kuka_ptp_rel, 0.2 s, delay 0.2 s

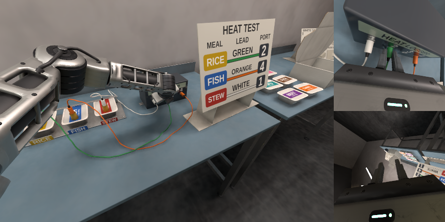R joints -54 35 136 135 -77 94 143, 121 -504 342, 81 -40 -42, 3 76 -65, 32. L joints 97 23 -119 72 56 -57 -61, 668 203 54, 65 25 -72, 64 -69 34, 15. Torso joints 416. Base. Head 17 38. Camera 121 24 422, 76 23 -61, 29 -96 0

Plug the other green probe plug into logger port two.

R: PTP_REL {A1 -0.04, A2 0.05, A3 -0.02, A4 0.05, A5 -0.04, A6 -0.03, A7 0.08}
L: PTP_REL {A1 -0.26, A2 -0.12, A3 0.07, A4 -0.86, A5 0.23, A6 0.42, A7 -0.61}
L: GRIP(0.4)
